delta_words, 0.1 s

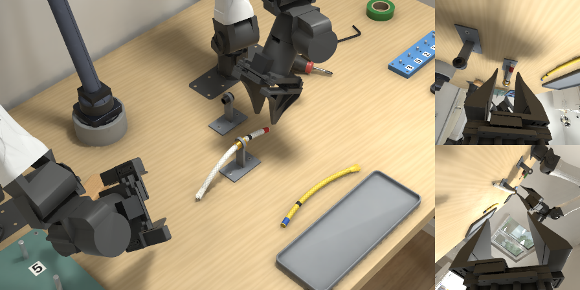R -138 854 750, 68 30 66, -34 -67 66, 75. L 57 883 970, -39 85 -35, 70 3 -71, 37. Camera 954, -3 70 71, 100 4 0

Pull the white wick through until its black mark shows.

R right 0 L right 16 up 30 away 8 tipnear 1
